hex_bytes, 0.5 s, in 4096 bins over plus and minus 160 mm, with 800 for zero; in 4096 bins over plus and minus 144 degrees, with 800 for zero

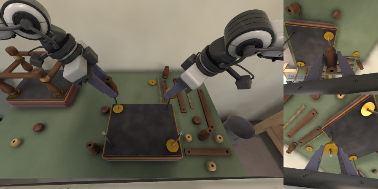R 112 338 278, -29 92 26, -70 -2 -72, 45. L -110 321 276, 39 91 11, -27 -1 96, 40. Base. Camera 540, 0 79 62, 100 0 0

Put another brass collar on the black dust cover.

9BA7F0C7F80B8187FDB9B9B17FFC217FE80D801C31800800800
